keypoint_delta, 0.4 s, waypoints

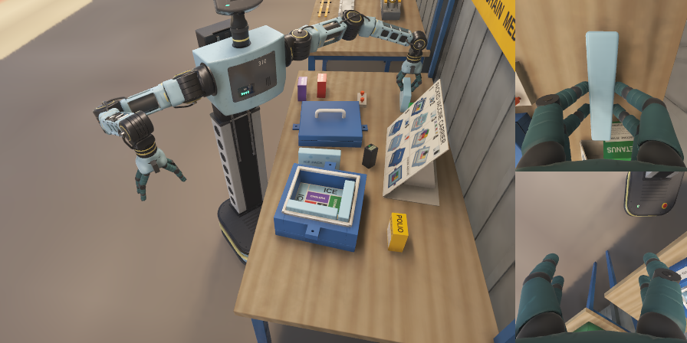R -370 728 716, 0 100 0, 85 0 53, 112, tips 19 -66 131, 19 66 131, -19 66 131, -19 -66 131. L 624 899 1420, 0 100 0, 96 0 -28, 28, tips 19 23 131, 19 -22 131, -19 -22 131, -19 23 131. Base. Camera 991, -7 70 71, 100 10 0

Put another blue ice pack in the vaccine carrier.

R501500500499500500499499500 L501468500485499504514499495t500485495i500522490m500523490r500476491 B500500500
